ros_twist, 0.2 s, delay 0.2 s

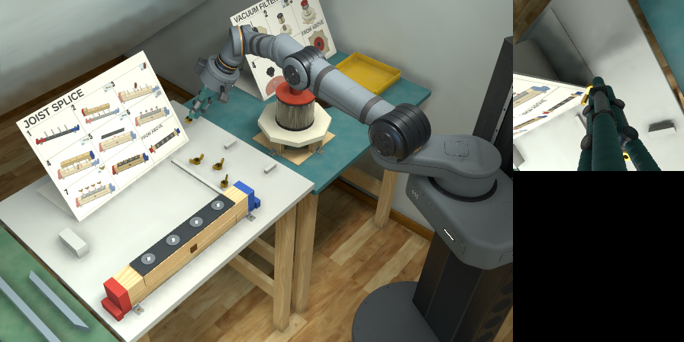R 514 -641 79, 46 -22 -86, -76 -61 -25, 6. Base. Camera 820 678 1107, -26 -68 -69, -93 37 -1

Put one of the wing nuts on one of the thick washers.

twist: {linear: {x: 0.097, y: 0.188, z: 0.030}, angular: {x: 0.14, y: 0.10, z: 0.01}}
gripper: {position: 0.000}
cmd_vel: {linear: {x: 0.000, y: 0.000}, angular: {z: 0.00}}
